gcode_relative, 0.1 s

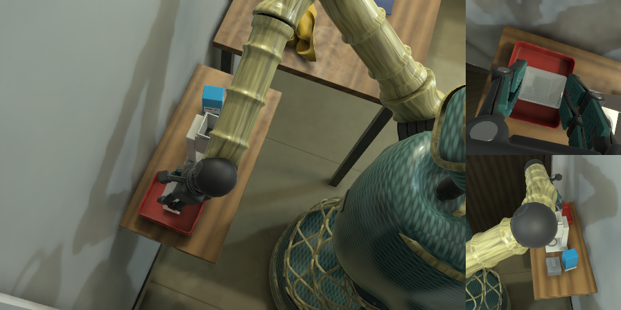R 609 155 111, 45 1 -89, 0 -100 -1, 55. Camera 402 462 1193, 9 -38 -92, -93 -35 5

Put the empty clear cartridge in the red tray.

G91 G1 X0.0 Y-0.1 Z0.0 A0.0 B0.0 C0.0 S40.4
